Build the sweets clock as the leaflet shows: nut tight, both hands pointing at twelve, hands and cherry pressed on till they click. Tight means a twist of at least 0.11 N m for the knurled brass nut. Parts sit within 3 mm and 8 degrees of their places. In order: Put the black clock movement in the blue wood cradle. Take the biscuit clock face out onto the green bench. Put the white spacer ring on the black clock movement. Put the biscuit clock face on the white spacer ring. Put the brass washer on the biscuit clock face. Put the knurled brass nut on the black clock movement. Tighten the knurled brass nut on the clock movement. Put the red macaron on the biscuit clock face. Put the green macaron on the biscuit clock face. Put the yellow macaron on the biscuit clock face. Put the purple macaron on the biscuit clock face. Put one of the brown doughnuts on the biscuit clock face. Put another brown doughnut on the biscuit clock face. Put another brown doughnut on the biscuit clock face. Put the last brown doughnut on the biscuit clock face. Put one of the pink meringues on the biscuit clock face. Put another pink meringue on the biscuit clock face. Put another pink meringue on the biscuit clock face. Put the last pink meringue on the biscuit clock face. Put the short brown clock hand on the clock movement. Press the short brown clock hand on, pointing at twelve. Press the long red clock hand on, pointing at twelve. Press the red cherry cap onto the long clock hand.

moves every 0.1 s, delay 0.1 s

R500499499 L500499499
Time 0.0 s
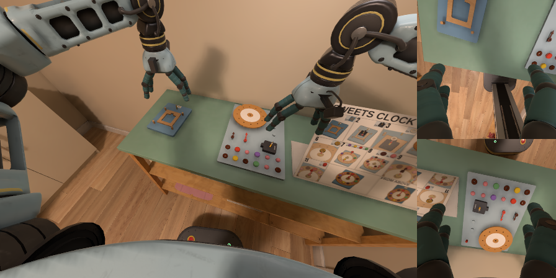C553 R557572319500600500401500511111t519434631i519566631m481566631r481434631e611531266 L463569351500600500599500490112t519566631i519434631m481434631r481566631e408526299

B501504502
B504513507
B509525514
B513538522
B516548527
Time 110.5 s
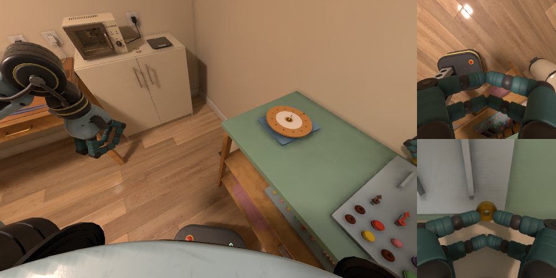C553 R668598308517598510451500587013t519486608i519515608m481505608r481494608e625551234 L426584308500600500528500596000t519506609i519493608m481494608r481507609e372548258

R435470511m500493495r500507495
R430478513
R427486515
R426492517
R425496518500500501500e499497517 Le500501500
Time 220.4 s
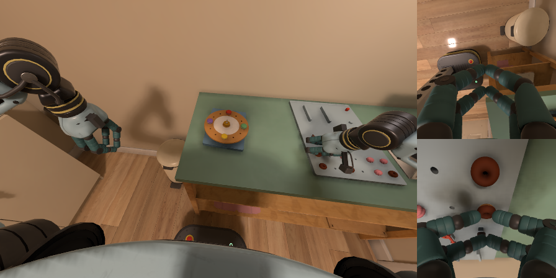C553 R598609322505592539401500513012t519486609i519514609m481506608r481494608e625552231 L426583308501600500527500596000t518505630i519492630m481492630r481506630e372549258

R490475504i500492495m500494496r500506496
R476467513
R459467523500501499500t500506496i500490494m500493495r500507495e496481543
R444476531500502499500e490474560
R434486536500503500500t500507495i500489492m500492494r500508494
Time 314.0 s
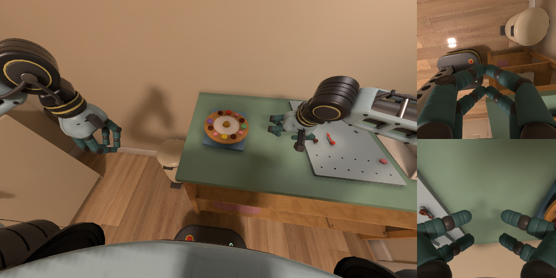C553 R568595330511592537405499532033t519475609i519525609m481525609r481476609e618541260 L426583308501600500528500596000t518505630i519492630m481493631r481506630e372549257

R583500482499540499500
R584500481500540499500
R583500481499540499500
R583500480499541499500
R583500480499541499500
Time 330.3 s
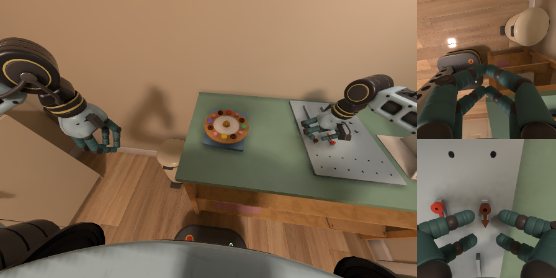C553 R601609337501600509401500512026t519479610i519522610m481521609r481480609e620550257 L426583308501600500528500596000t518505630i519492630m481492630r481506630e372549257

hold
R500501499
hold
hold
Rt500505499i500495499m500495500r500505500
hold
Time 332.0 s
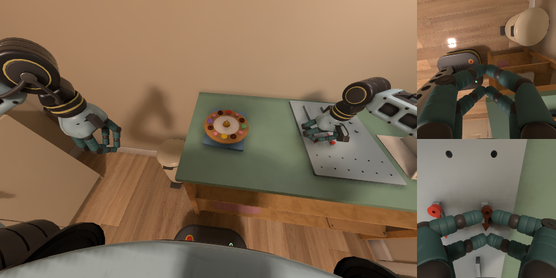C553 R601610337501600509401500512007t519489609i519512609m481507609r481493609e620550257 L426583308501600500528500596000t518505630i519492630m481492630r481506630e372549257

Ri500496498
Rt500502499i500496498m500497498r500503498
R500499499
R500498499i500497499m500498499r500502499
R500496500
R500491500
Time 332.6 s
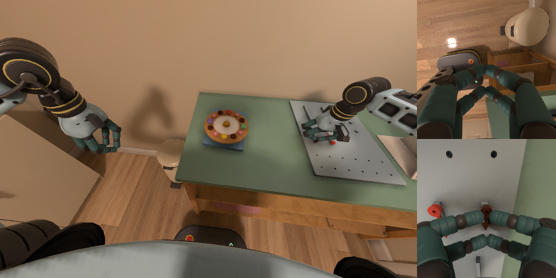C553 R601610337501600509401500512005t519490608i519511608m481507608r481494608e620550257 L426583308501600500528500596000t518505630i519492630m481492630r481506630e372549257

R499484499
R490474501
R475465504500501500500
R456464508
R439473511499502500500i500496497e483488531
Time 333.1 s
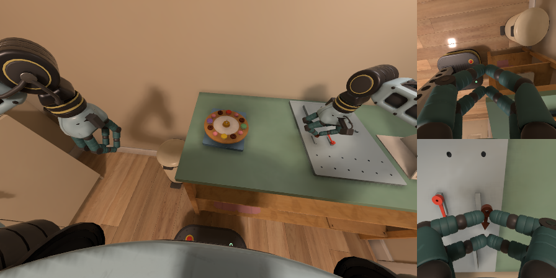C553 R595599338501600509401500513005t519490608i519511609m481507608r481494608e618547260 L426583308501600500528500596000t518505630i519492630m481492630r481506630e372549258

R428483513t500503499i500495497m500497498r500503498e477488538
R423492514500502500500t500502499i500496497e472489541
R421497513500502500500t500503499i500495497 Li500502499
R421499513501502500500t500503498i500495496m500496497r500504497
R421499514501502500500t500504498i500494496
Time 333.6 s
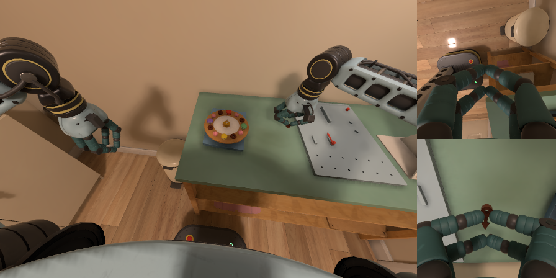C553 R564595344502600508401501516005t519490609i519511609m481506608r481494608e607543276 L426582308501600500528500596000t518505630i519492630m481492630r481506630e372549257

R421499514501502501500t500504497i500493495m500495496r500505496
R421500514500502501500t500505497i500492495m500494496r500506496e448495538 Li500503499
R421500513500502501500
R426500513501502501500
R434500511501502501500i500492494
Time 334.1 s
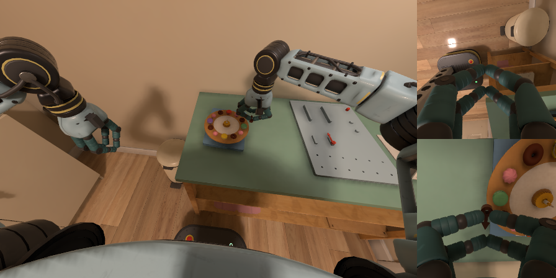C553 R532595350503600508402501519004t519490609i519511609m481506607r481495607e586542292 L426582308501600500528500596000t518505630i519492630m481492630r481506630e372549257

R448500508
R463500506
R478499503
R489499501
Rt500503498i500494496m500496498r500503498
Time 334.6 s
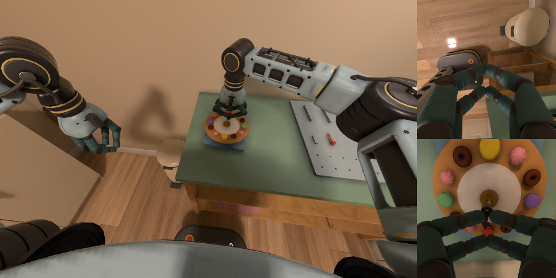C553 R517595352502600508402501520004t519490609i519511609m481506607r481495607e573542297 L426582308501600500528500596000t518505630i519492630m481492630r481506630e372549257

Rt500502498i500496497m500498499r500501499
Rt500502499
Rm500498499r500502499
hold
hold
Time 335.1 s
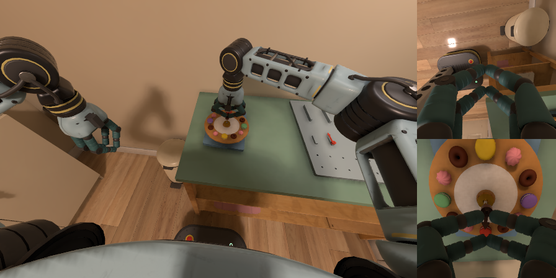C553 R516595353502600509402500520005t519490609i519511609m481506608r481494608e573542297 L426582308501600500528500596000t518505630i519492630m481492630r481506630e372549257

R502500499 Li500504499
hold
hold
hold
R501499500502497500500
R501500501503495500500
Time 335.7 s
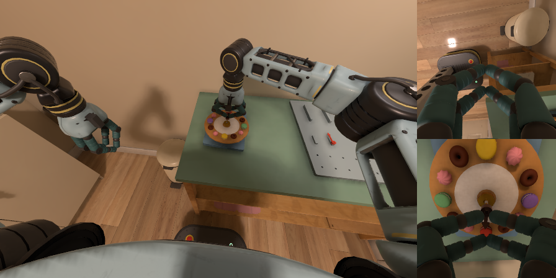C553 R517595353502600509402500520005t519490609i519511608m481506608r481494608e573542297 L426582308501600500528500596000t518505630i519492631m481492630r481506630e372549257

R501501501503494500500
R501502500503495500500
R501503499
R501504499
R501505499
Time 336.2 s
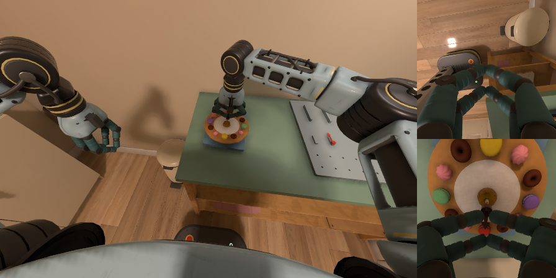C553 R517596353501599512401500514005t519490609i519511608m481506608r481494608e574543296 L426582308501600500528500596000t518505630i519492631m481492630r481506630e372549257

R501506499
R501506499
R501507499
R501506499e498499501
R501506499
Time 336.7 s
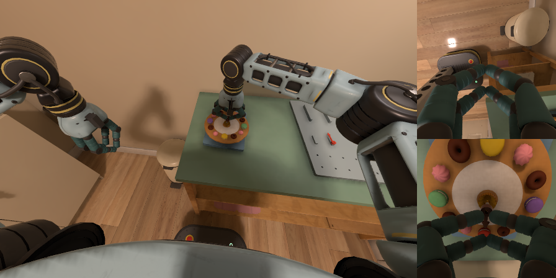C553 R517599353501599513401500513005t519490609i519511608m481506608r481494608e574544297 L426582308501600500528500596000t518505630i519492631m481492630r481506630e372549257

R501505499
R501505499500500500500 Li500503498
Rt500503498i500497499
hold
Ri500497498m500497498r500503498 Li500503499
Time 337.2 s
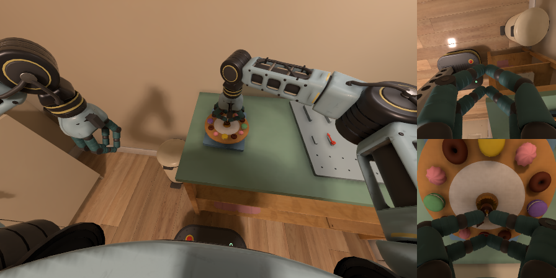C553 R517601353502599512401500514004t519490609i519511608m481506608r481494608e574544297 L426583308501600500528500596000t518505630i519492630m481492630r481506630e372549257

Rt500502499r500503499
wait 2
R501502499t500503498i500494496m500496497r500505497
R501504499t500504497i500492495m500494495r500506495
R501506499t500505497i500491494m500493495r500507495
R501507499t500506496i500490493m500491493r500508493
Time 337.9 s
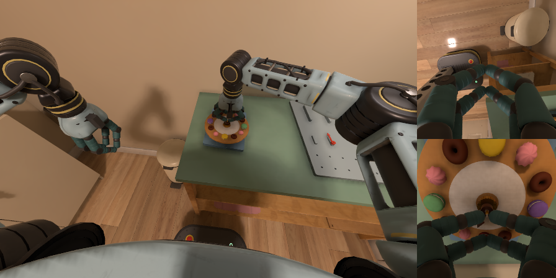C553 R517601354501599512401500514004t519490608i519511608m481506608r481495608e574544297 L426583308501600500528500596000t518505630i519492630m481492630r481506630e372549257

R501509499t500507495i500488491m500490492r500510492
R501510499t500508495i500487491m500489491r500511491
Rt500509494i500486489m500488489r500512489
R501509499t500510493i500484489m500487488r500513488
hold
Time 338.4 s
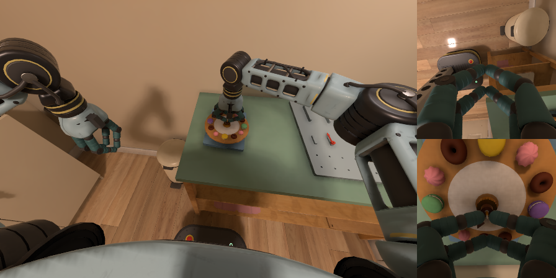C553 R517602354501599512401500513004t519491607i519511607m481505607r481495607e574545297 L426583308501600500528500596000t518505630i519492630m481492630r481506630e372549258

hold
R501506499
R501503499 Li500504499
R501500499
R501498499
R501496499
R501495499
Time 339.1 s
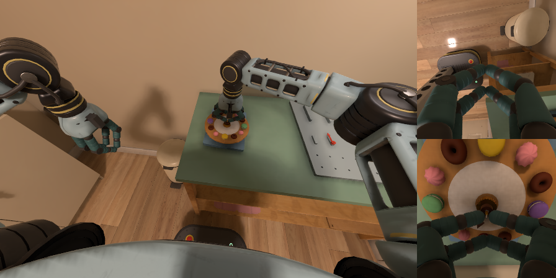C553 R517601353501599512401500514004t519490608i519510608m481505607r481495607e574545297 L426583308501600500528500596000t518505630i519492631m481492630r481506630e372549257

Rt500510493i500486489m500488490r500511490
Rt500509494i500488491m500490493r500509493
Rt500510492i500487489m500489491r500511491
Rt500511491i500485487m500487489r500512489
Ri500484486m500487488r500513488
hold
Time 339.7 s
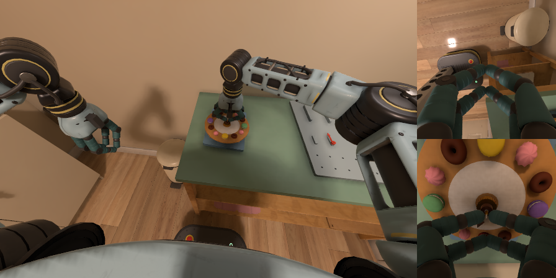C553 R517600353502599512401500514003t519490609i519510609m481505607r481495607e574544296 L426583308501600500528500596000t518505630i519492631m481492630r481506630e372549257

R501500499
R501501499
Rt500510492i500486488m500488490r500511490
R501501499t500509493i500488490m500490492r500510492
Rt500509492i500486489m500489491r500511491
Rt500507494i500490492m500492494r500508494
Rt500505496i500493494m500495496r500505496 Li500503498
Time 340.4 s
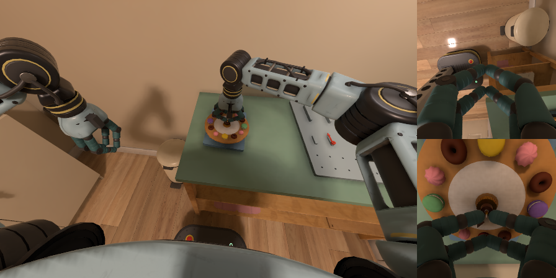C553 R517601353502599513401500514003t519490609i519510609m481505607r481495607e574545297 L426583308501600500528500596000t518505630i519492631m481492630r481506630e372549257

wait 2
R501500499500498500500
R500500499500496500500
R500500499500493500500
R499500499500491500500t500506496i500491494m500493495r500507495
R499500499500491500500
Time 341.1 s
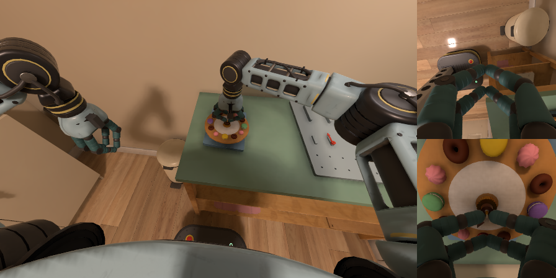C553 R516601353501599513400500507004t519491609i519511608m481506608r481495608e574545297 L426583308501600500528500596000t518505630i519492630m481492630r481506630e372549257

R499500499500491500500t500507495i500490493m500492494r500508494
R500500499500493500500t500508494i500488491m500490492r500509492
R500500499500495500500t500509493i500487489m500489491r500511491
Rt500510492i500485488m500488490r500512490
Rt500511491i500484486m500487488r500513488
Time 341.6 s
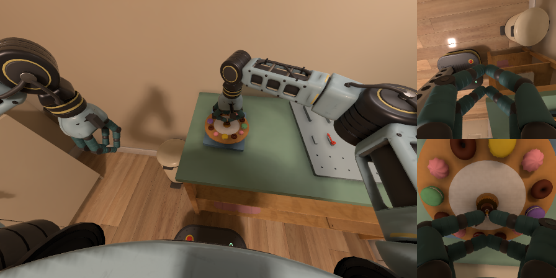C553 R516601354500599512400500499004t519491609i519511609m481505608r481495607e574545297 L426583308501600500528500596000t518505630i519492630m481492630r481506630e372549257

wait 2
R500500499500497500500
R500500499500495500500
R500500499500493500500
R499500498501492500500
R499500498501491500500
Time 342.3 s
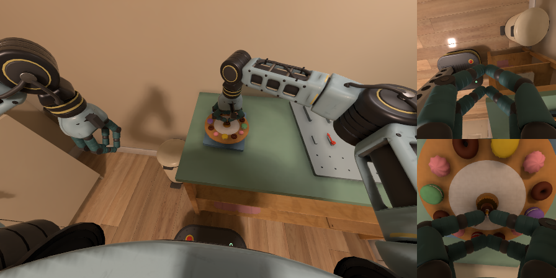C553 R516601354499599512400500494004t519491609i519511609m481505607r481495607e574545297 L426583308501600500528500596000t518505630i519492630m481492630r481506630e372549257

R499500498500492500500
R500500498500494500500
R500500498500496500500
hold
hold
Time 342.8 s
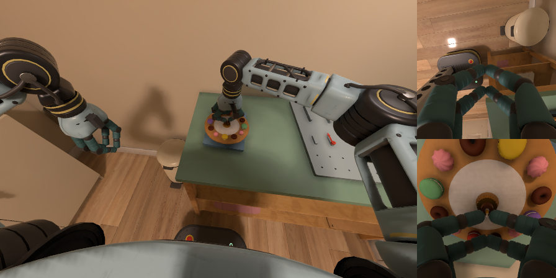C553 R515601353498599512401500485004t519491609i519511609m481505607r481495607e574546297 L426583308501600500528500596000t518505630i519492630m481492630r481506630e372549257

hold
Rt500506496i500491494m500493495r500507495
Rt500500501i500499500m500501500r500501500
Rt500498500i500502500m500502500r500498500
Rt500495500i500505500m500504500r500496500
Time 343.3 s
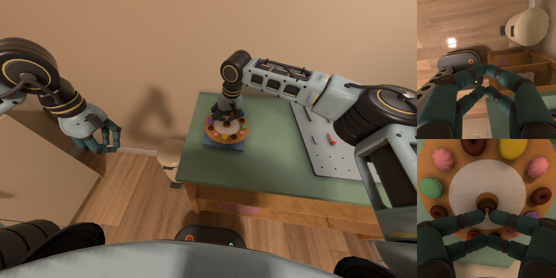C553 R515601353498599512401500485004t519490609i519511609m481507608r481494608e574546297 L426583308501600500528500596000t518505630i519492630m481492630r481506630e372549257

Rt500490500i500511500m500510500r500488500
R501499500t500492500i500507500m500510500
Rm500508501r500491501 Lr500496499
Rt500499500m500505501
R501499499
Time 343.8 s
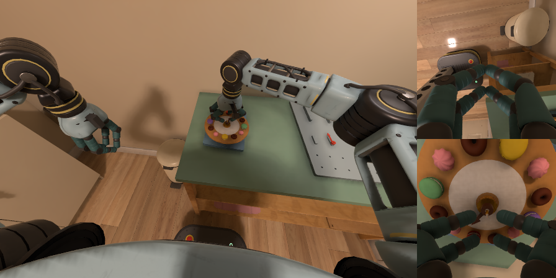C553 R515601353498599512401500484022t519481609i519519609m481517609r481483609e574546297 L426583308501600500528500596000t518505630i519492630m481492630r481506630e372549257

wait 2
R501498499
R501497499
R501495499
R501493499
R501491499
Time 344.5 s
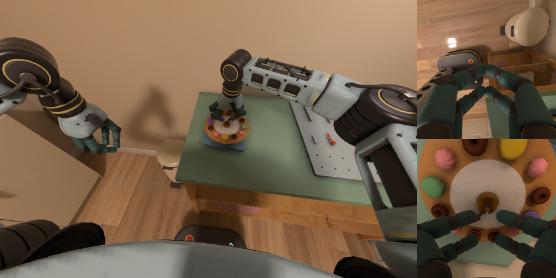C553 R515600353498599512401500484022t519481609i519519609m481519609r481481609e574545297 L426583308501600500528500596000t518505630i519492630m481492630r481505631e372549257

R501490498500504500500
R502490497501512500500e500493499
R504490496502523500500e500490499
R506489495502536499500e498489499
R507488495502544499500e496488499
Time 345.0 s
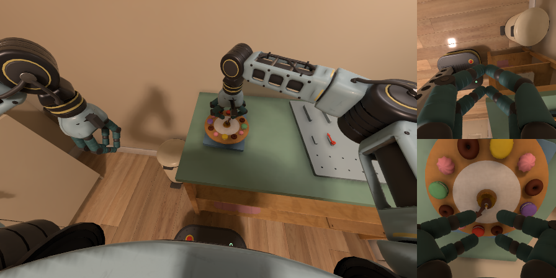C553 R516596353501599514400500506022t519481609i519519609m481519609r481481609e575542296 L426583308501600500528500596000t518505630i519492630m481492630r481505631e372549257

R507487494502549499500
R506488494503547499500
R506489495503542499500 Lr500497498
R505492496502533499500
R504494497501524500500
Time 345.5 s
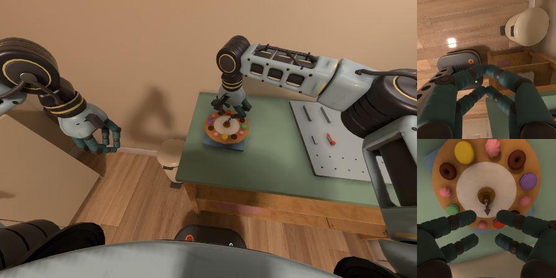C553 R519592351511598513423500564022t519481609i519519609m481519609r481481609e573539296 L426583308501600500528500596000t518505630i519492630m481492630r481505630e372549257

R503496497501515500500
hold
hold
R501499499
Li500504499
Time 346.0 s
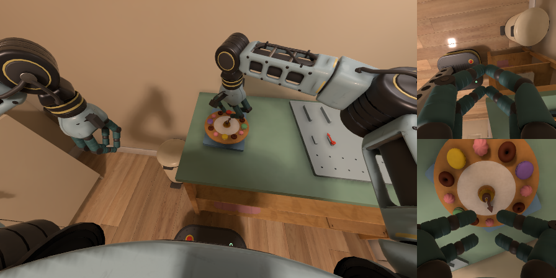C553 R519591351513598512432500573022t519481609i519519609m481519609r481481609e572538296 L426583308501600500528500596000t518505630i519492630m481492630r481506630e372549257

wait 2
Rt500495507i500505507m500505507r500494507
Rt500481518i500519518m500520518r500480518
Rt500466521i500536521m500536521r500464521
Rt500462513i500537515m500537515r500463515
Rt500475505i500530506m500530506r500470506
hold
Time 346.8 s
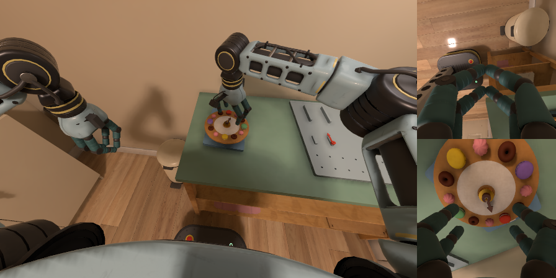C553 R519591351513598512432500573086t519448631i519550631m481550631r481450630e572538296 L426583308501600500528500596000t518505630i519492630m481492630r481506630e372549257

Rt500495499m500507499
Rt500497499
Rt500504500i500494500m500495500r500506500 Lt500498500i500503499m500503499r500497499
Rt500513500i500488500m500488500r500512500 L501494499t500511503i500490502m500490502r500510503
Rm500488500r500511500 L503489500t500532505i500466504m500465504r500536505
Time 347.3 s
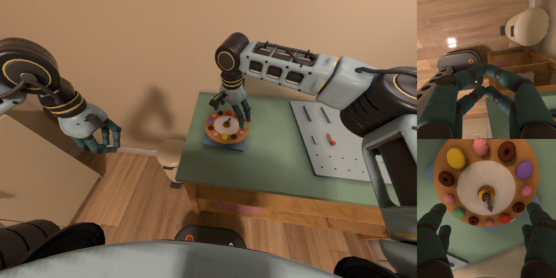C553 R519591351513598512432500573108t519438631i519563632m481563631r481437632e572538296 L426583308501600500528500596000t518505631i519492631m481492630r481506630e372549257

Rt500511499i500490499m500489499r500510499 L512486506t500551501i500451501m500450501r500549502
Rt500512500i500490499m500489499r500510499 L522486513499500498500i500458498m500458498r500544498
Rt500513501i500490500m500489500r500511500 L531490521498499494500t500524495i500475496
Rt500513500i500489500m500488500r500512500 L536495525497499490500t500508497i500490497
Rt500512500i500488500m500487500r500512500 L538498526497498487500r500504498
